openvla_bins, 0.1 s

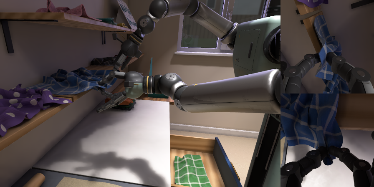R -114 -115 768, -59 76 28, 4 -32 95, 0, tips 0 -8 144, 23 77 145, 0 9 147, -23 87 141. L -131 -29 578, -98 0 19, 1 -100 5, 0, tips 0 6 146, 23 -86 142, 0 -11 148, -23 -78 145. Base. Camera 1268, 2 -95 -32

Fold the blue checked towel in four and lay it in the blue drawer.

134 127 130 128 129 128 0 128 128 128 128 128 128 128 128 128 128 128 128 133 126 128 120 130 122 0 128 128 128 128 128 128 128 128 128 128 128 128 128 128 128
